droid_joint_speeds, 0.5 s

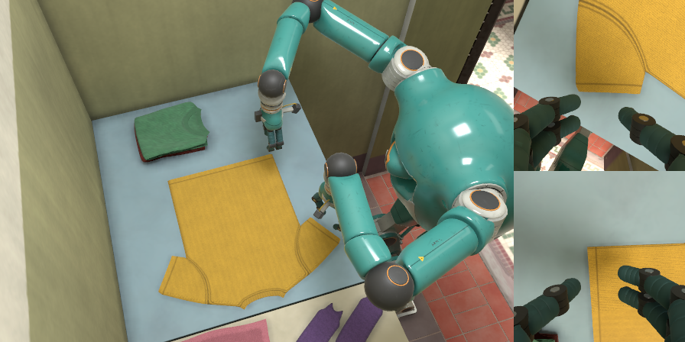R joints 119 75 -82 113 -77 86 147, 469 -200 118, 1 -1 -100, -11 99 -1, 35, tips 0 -27 145, 12 26 146, -12 26 146. L joints 122 59 -78 127 -75 84 41, 365 81 109, -1 1 -100, 60 -80 -1, 36, tips 0 27 146, 12 -26 147, -12 -26 147. Torso joints 397. Base. Camera 669 689 1340, -10 -54 -84, -98 20 -2

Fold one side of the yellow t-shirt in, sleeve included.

[-0.05, -0.02, -0.02, 0.01, -0.05, -0.05, 0.02, 0.72, 0.000, 0.000, 0.000, 0.000, 0.000, 0.000, 0.000, 0.000, 0.000, -0.05, -0.01, -0.03, 0.02, -0.07, -0.03, 0.01, 0.71, 0.000, 0.000, 0.000, 0.000, 0.000, 0.000, 0.000, 0.000, 0.000, 0.000, 0.001, -0.001, 0.000]
